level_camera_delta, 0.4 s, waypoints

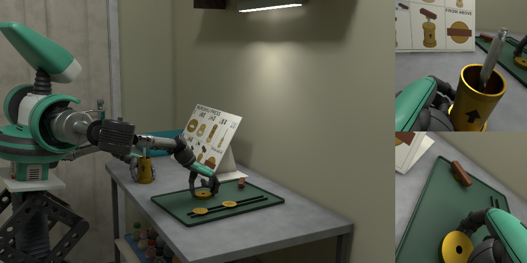R 20 552 1484, 0 100 0, 97 0 26, 54, tips 15 14 124, 24 83 125, 6 83 125, -10 40 63, -21 39 57. L -218 560 1680, 28 68 -67, -92 0 -39, 39, tips 14 -9 124, 15 -82 125, 6 -45 63, -10 -43 56, -22 -42 51. Base. Camera 1424, 0 21 98, 100 0 0

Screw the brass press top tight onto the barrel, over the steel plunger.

R500498500500500500485t502528495i499482498m500483497r500500496l500501496 L500500501501500500485t501476497i502524496m500500500r500500500l500500500
